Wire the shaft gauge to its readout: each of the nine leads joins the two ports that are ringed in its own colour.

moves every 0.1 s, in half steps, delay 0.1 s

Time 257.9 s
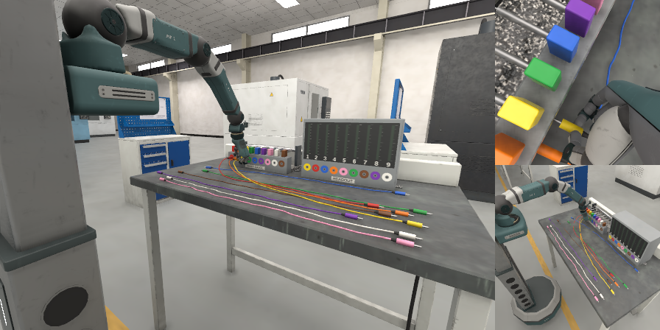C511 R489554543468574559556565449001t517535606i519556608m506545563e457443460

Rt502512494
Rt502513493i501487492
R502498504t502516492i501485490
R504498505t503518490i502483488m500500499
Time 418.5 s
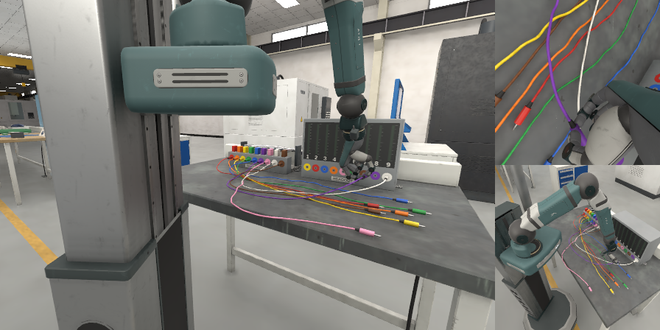C511 R596545425566571478456561566001t518535606i520557607m506545563e546410395

R545514548486468502500
R548524558489470502500
R549532563491474503500
R544528560493482503500
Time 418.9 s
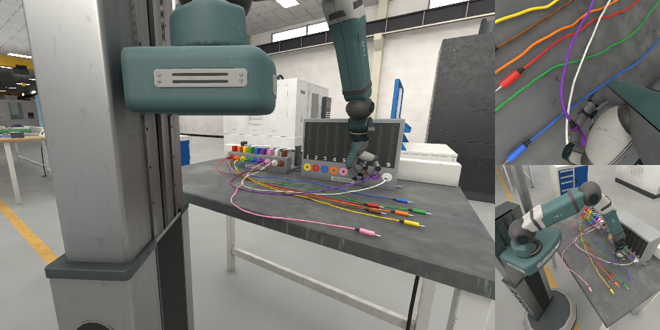C511 R606548436569571486441566546001t518535606i520557607m506545563e549420399

R538520551497488500500
R529510539
R518504527
R510502514t501509496i500492496m500501499
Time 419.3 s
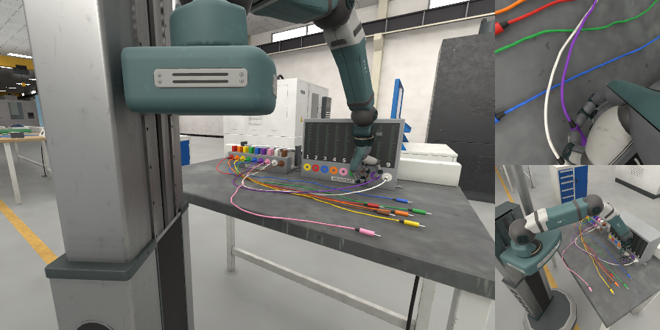C511 R614553447569572490436567537001t518535606i520557607m506545563e551434403

R502500504500498500500t501505498i500495498
R500498500i500496498
hold
hold
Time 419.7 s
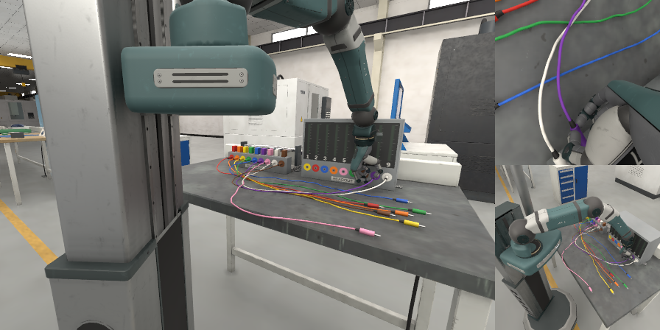C511 R616553449569571491436567537002t518535607i519557608m506545562e551436403

R500500503500498500500
R504500505500496500500
R504500505
R504500505
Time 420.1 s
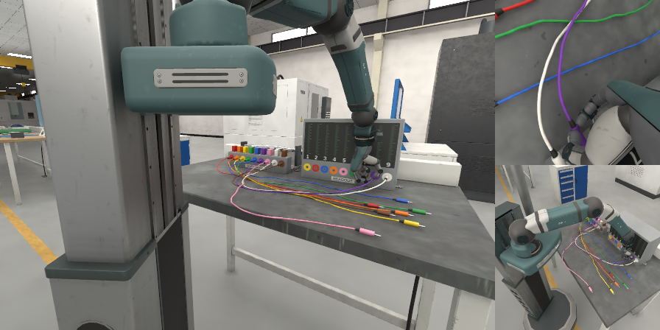C511 R616554450570571492435567535002t518535607i519557608m506545562e551437403

R504500505500500500500
R502500504
R502500504
R502500504
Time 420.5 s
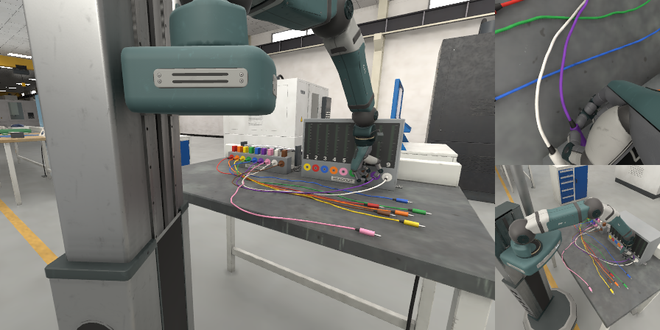C511 R617554451570571492435567535002t518535607i519557608m506545562e551438404

hold
hold
R503498500t500506497i501494498m500499501
Rt501510494i502491495m500499502
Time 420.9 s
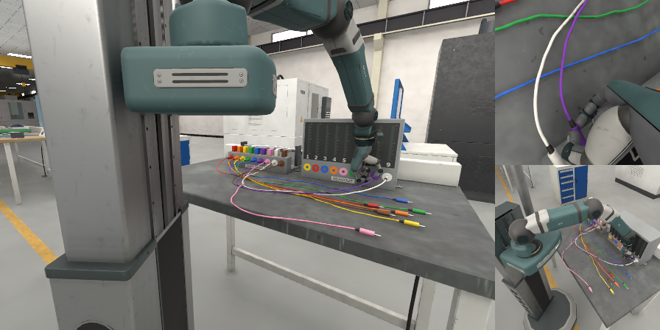C511 R617554451570571492435567535002t518535607i519557608m506545562e551438404

Rt501515491i503486492
R502500501t502519489i504483489
Rt501515491i503486491m500501499
hold
